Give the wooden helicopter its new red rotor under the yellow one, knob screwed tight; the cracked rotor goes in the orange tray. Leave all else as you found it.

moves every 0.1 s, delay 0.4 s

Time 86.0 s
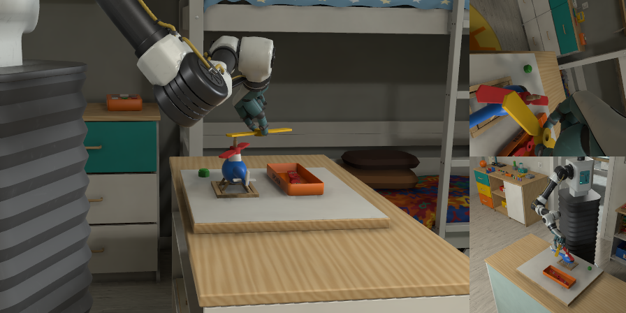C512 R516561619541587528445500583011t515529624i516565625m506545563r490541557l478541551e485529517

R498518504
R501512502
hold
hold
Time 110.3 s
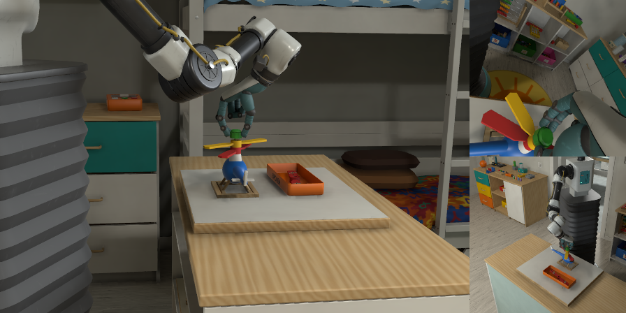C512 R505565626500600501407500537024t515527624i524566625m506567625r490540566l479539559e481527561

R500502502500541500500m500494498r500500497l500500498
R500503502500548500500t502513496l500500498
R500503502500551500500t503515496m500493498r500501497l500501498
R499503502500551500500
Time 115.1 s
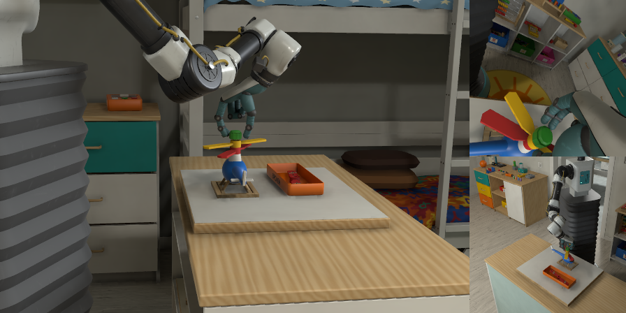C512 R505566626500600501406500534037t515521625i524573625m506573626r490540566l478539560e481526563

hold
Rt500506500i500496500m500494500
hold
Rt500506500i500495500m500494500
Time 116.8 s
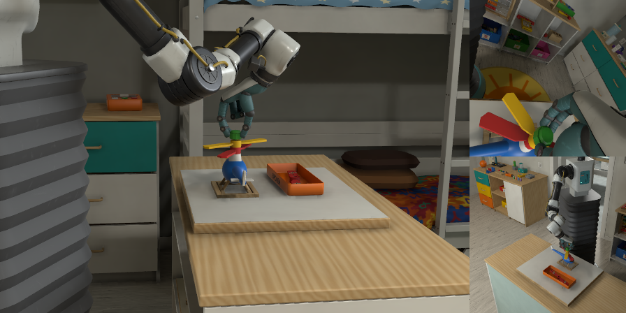C512 R505566625500600500415501552022t515529624i523567625m506566625r490540561l480539555e481529556

R499503503500553499500t501513496i499494498m500492497l500501499
R500502503500553499500t501512497r499501499
R500502503500553499500t502511497i499495499m500493498l500501499
R500502503499553499500i499496499r499501499
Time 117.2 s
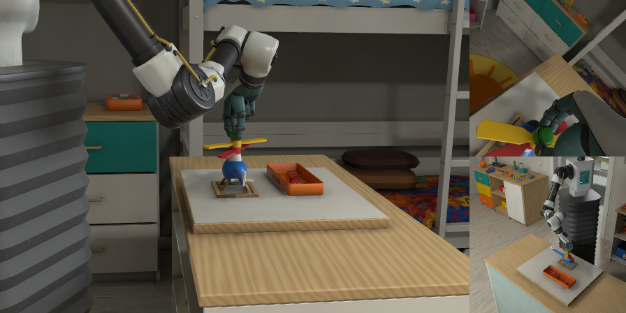C512 R504566625500600500473500596022t515530624i524567625m506566625r491540558l479540552e477536538

R500502502499553499500r500501499
R500503503499553499500r500502499
R500503503499553500500t501511497m500494498
R500502503499553500500
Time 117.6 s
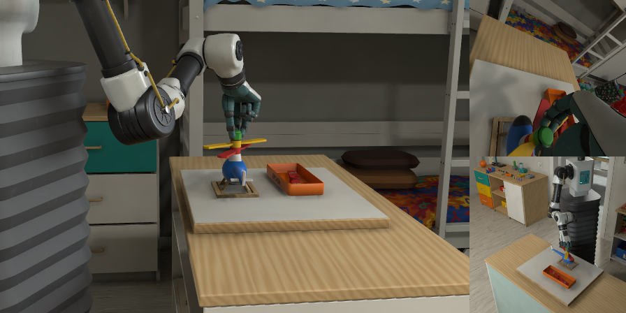C512 R504566625499600500548500588023t515529624i524566625m506566625r490541557l479541551e458545542

R500502503499553500500
R500503503499553500500
R500502503499549500500
R500502503498541500500
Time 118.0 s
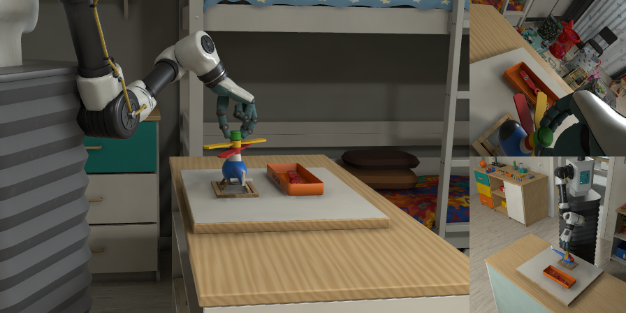C512 R504566626499600501596500529023t515528624i523566625m506566625r490543556l478541551e442545557

R500502503498527501500
R500502502499513501500t502512497m500493497
hold
hold
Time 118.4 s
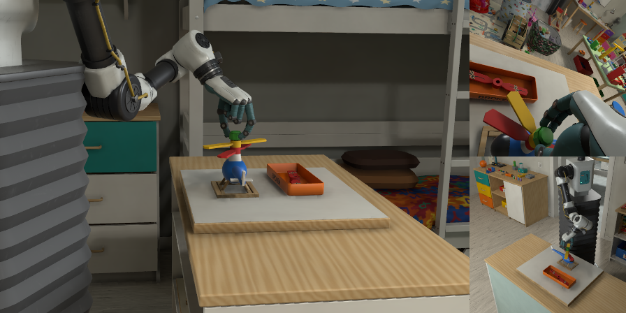C512 R504566626500600501590500456023t514528624i523566625m506566625r490543556l478541551e442538573

R499502503500499500500t502510497i500497499m500495498
R499502503500496500500t500503500i500499500m500498500
R499502502499486500500t500499500i500501500m500501500
R500502502499473500500t499496500i500503500m500503500
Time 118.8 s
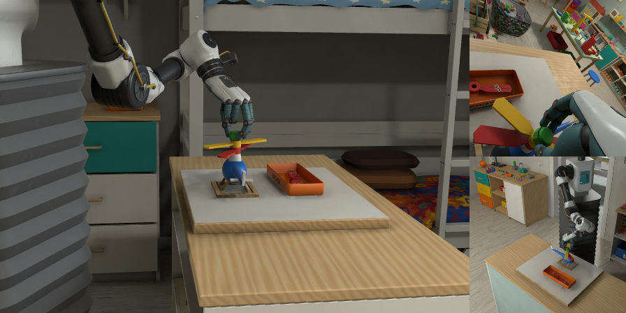C512 R504566626500600500576500435023t515528624i523566625m506566625r490543556l478541551e445535578

R500502502500461500500t499495500i500505500m500505500
R499502502500453500500t500493500i500505500m500506500r500498504l500500503
R499502501500448500500t500496500i500503500m500504500r500499503l500499503
R500502501500447500500r500498507l501498506
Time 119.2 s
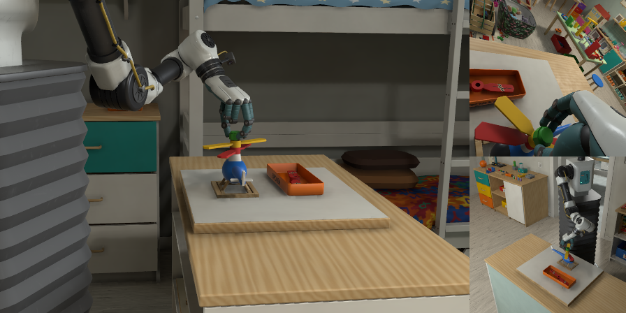C512 R504566626500600500582500443025t515528624i524567625m506567626r490543556l478541551e444536576

R500501501500448500500r500500504l500499503
R500501501500448500500r500500504l500500503
R500502502500448500500r500500502l500500502
R500502502500447500500r500500502
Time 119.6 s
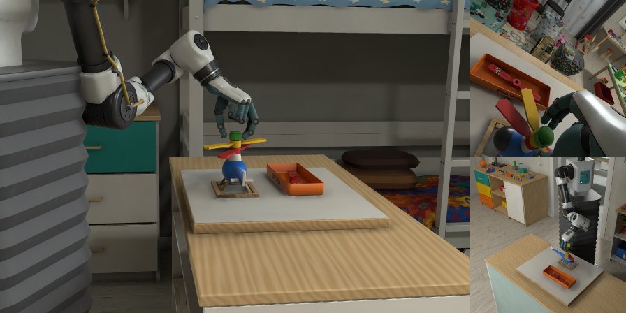C512 R504566626499600500600501505037t515521624i524572625m506573625r490542559l478541553e440544563

R500502502500447501500
R500502502500448501500r500499501l501500501
R501502502500448501500r500499501
R501502502500448501500
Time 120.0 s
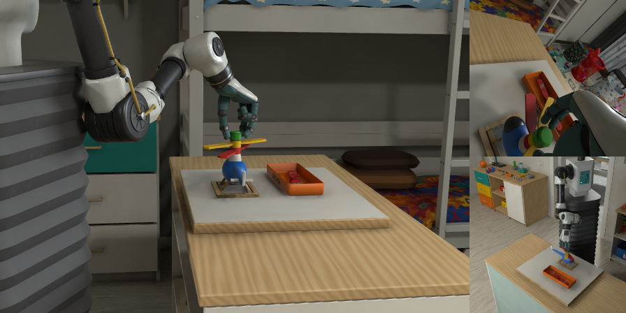C512 R504566625500600499569500573037t515521624i524573625m506573625r490541564l478540557e450547547

R502502502500449501500r500500501l500499501
R503502503500450501500
R503502503499457501500
R502501502500466501500
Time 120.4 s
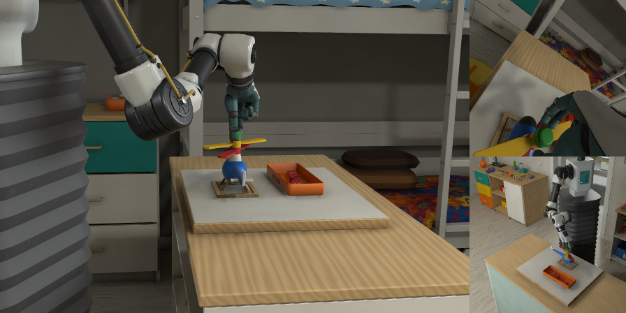C512 R504566625501600500497500600037t515521624i524573625m506573625r490540565l479540559e471540538

R501502502500481501500
R501502502500493500500
hold
hold
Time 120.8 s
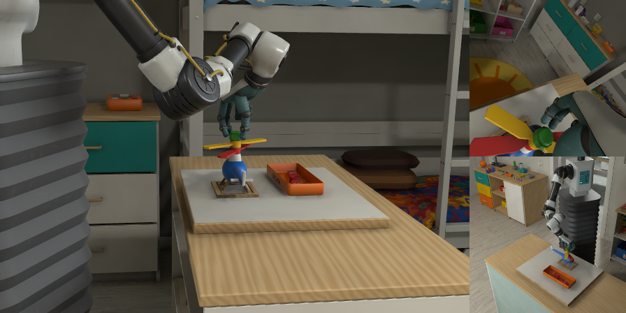C512 R504566626501600500432500573037t515521624i524573625m506573625r490540566l479539560e481532548

hold
hold
hold
R501503503
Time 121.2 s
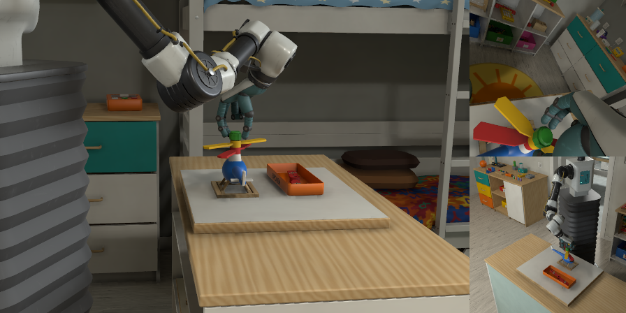C512 R504566626500600501420500560037t515521624i524573625m506573625r490540566l479539560e481530553

hold
hold
hold
Rt500505500i500497501m500495500
